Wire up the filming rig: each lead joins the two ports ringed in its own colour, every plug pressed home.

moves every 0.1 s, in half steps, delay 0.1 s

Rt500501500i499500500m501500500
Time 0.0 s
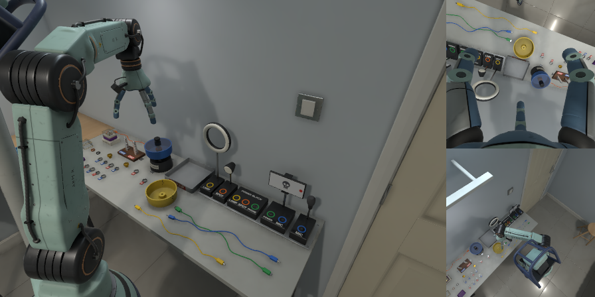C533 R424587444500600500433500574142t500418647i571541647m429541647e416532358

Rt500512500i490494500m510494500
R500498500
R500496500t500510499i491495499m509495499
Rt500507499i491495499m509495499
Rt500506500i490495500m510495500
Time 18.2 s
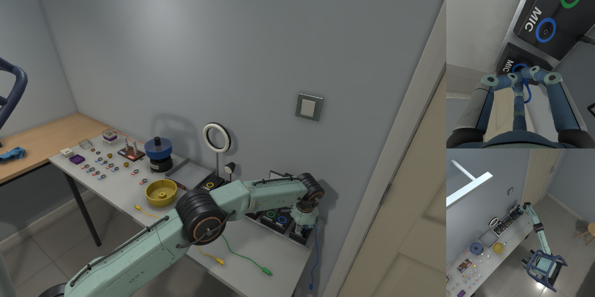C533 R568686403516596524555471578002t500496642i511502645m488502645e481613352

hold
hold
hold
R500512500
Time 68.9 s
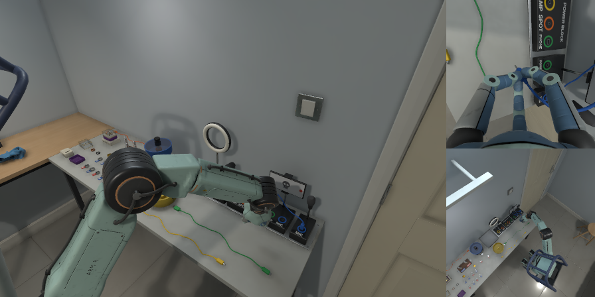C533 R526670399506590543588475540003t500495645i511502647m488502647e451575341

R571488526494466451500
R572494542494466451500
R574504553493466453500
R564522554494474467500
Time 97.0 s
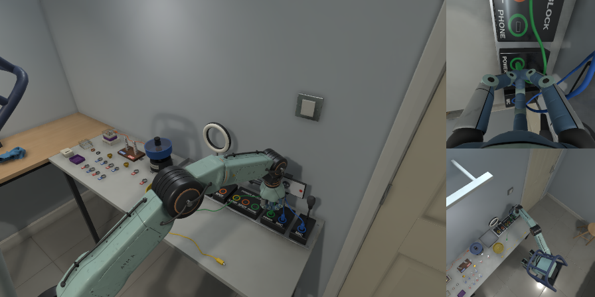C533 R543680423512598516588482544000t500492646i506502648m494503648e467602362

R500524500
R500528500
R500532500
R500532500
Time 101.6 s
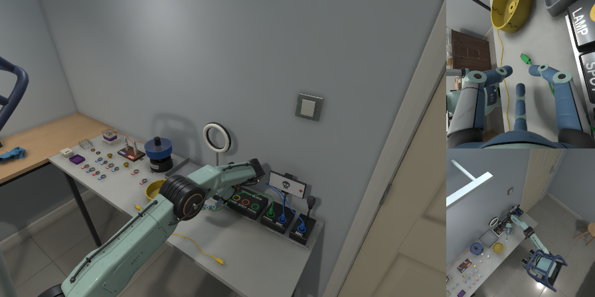C533 R474684436421562500562579500033t500476646i522512646m478512647e466621376

R465510506
R451518508500496500500
R447528508500494500500
R457540505500494500500
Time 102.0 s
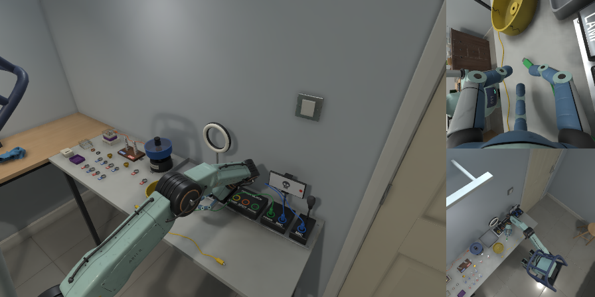C533 R467686437421561499561579501033t500476646i522512646m478512647e463618377

R469548505500494500500
R484544502500496500500
R494534501
R498518500
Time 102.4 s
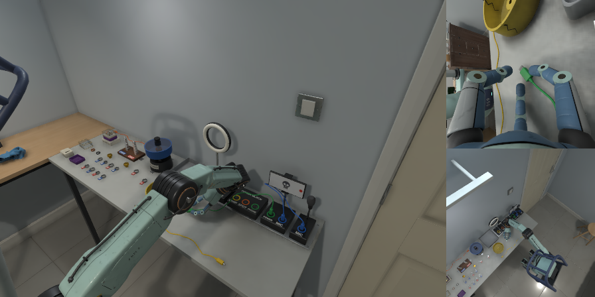C533 R460695438421561495561579504033t500476646i522512646m478512647e460619380

R500504500
Rm500502500
R500502500500498500500
Ri499502501m500503501
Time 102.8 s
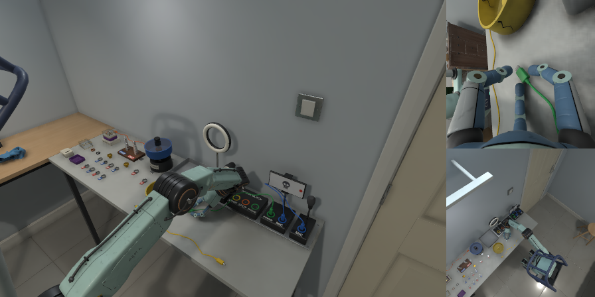C533 R460698438421561495561579504032t500476646i522511646m479510646e460621380

hold
R500502500i500503501m500504501
R498508500i500503501
R496516500t500504500i495500500m505500500
R496518502i495500500
R496518502t500504500i495501500m504502501
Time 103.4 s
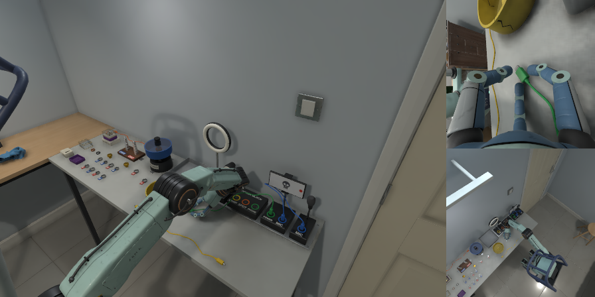C533 R460698438421561495561579505026t500478646i519507646m481506645e460622381

Rt500504500i496502501m504503501
R498514500t500504501i496503502m504504502
Rt500504500i496504502m504504502
R496510500t500505500i500507502m500508502
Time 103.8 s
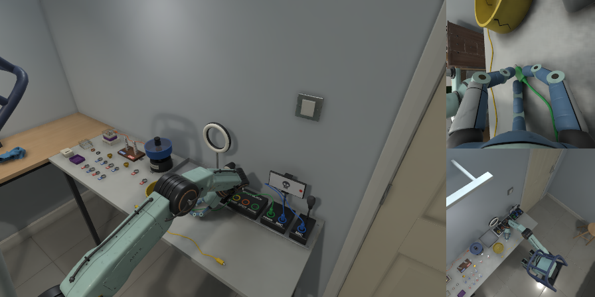C533 R460699438421561495561579505017t500482647i515502645m484502645e461622381

Rt500505500
Rt500505500
Rt500505500m499508502
Rt500501499i499506501m501507501
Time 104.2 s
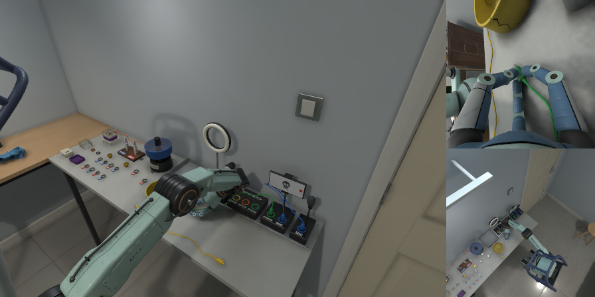C533 R460700438421561495561579505012t500488647i515501645m485501645e461622381

R496508500t500506497i491502498m508503498
R496506500t500511493i484498493m516498493
R498504500t500515491i479495489m520496490
R498502500t500513492m519495490
R500496500t500511494m519495490
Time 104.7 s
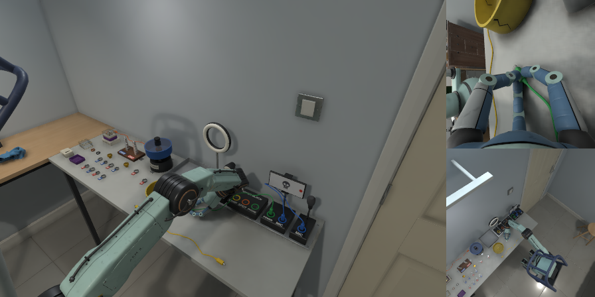C533 R460699438421561495561579505007t500493644i513502644m486502644e460622381

R500490500
R500480498t500507496i480493488m520494489
R500472498t500506497
R500466500m521494488
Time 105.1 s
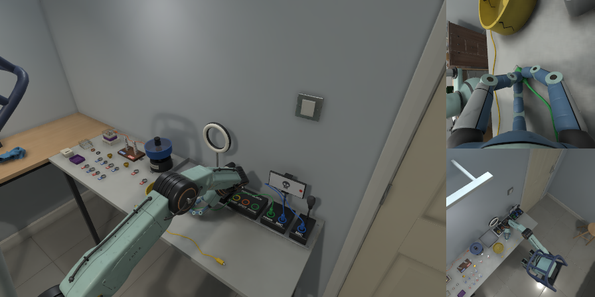C533 R460696438421561495561579505006t500495643i513503645m486503644e460620381

R500468500
R500480500t500506497i479493487
hold
Rt500505497i479494487
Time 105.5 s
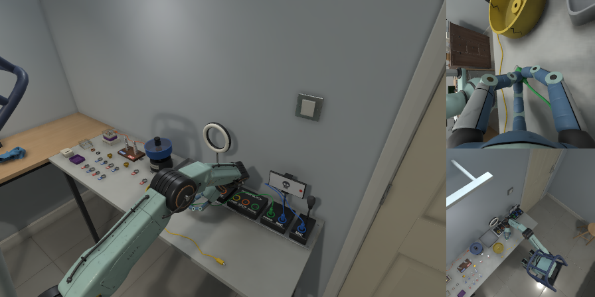C533 R460691438421561495561579504006t500495643i513503645m486503644e459617379

R500500500
R500496500t500505498i478494487m522494488
R502480500
R508462499502500498500
R527448493514502487500m522494487
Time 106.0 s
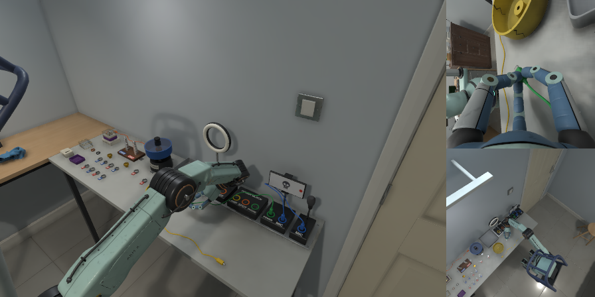C533 R460688438421561495561579505006t500495644i513503645m486503645e459616379

R550444490525504477500t500504498
R564452485534502468500
R570468486539498462500i478494487m523495487
R568476486537494456500
